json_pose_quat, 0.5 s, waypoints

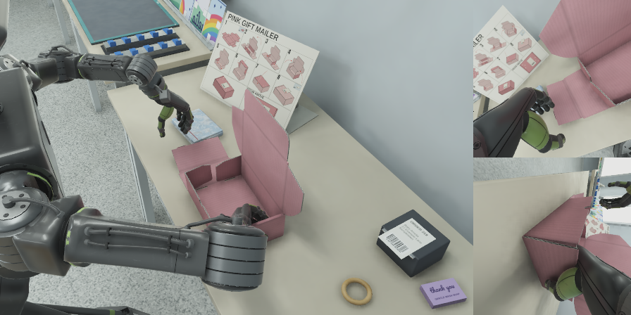R 508 -116 833, 74 -10 -66, 1 99 -14, 4, tips 13 35 123, 21 55 122, 4 54 125, -12 54 120, -27 53 108. L 417 260 931, -21 -4 -98, -97 -13 22, 56, tips 15 -12 124, 20 -82 125, 4 -82 125, -13 -82 122, -28 -84 109. Base. Camera 149 -746 1733, 32 68 -66, 90 -43 -1
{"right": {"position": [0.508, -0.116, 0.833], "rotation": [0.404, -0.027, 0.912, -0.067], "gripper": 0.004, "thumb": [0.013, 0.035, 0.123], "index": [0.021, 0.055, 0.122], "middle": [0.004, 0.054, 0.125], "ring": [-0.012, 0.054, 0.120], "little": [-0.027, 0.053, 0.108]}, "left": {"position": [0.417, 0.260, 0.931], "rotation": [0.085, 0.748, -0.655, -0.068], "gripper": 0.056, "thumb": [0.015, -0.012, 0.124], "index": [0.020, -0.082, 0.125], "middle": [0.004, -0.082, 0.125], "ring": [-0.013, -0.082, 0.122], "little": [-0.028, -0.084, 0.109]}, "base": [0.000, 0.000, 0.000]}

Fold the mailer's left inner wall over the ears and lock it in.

{"right": {"position": [0.507, -0.115, 0.823], "rotation": [0.410, -0.028, 0.909, -0.067], "gripper": 0.000, "thumb": [0.018, 0.059, 0.114], "index": [0.020, 0.051, 0.121], "middle": [0.005, 0.046, 0.121], "little": [-0.028, 0.053, 0.108]}, "left": {"position": [0.419, 0.299, 0.870], "rotation": [0.231, 0.888, -0.385, -0.100], "thumb": [0.015, -0.011, 0.125], "middle": [0.004, -0.082, 0.126], "little": [-0.028, -0.085, 0.109]}}
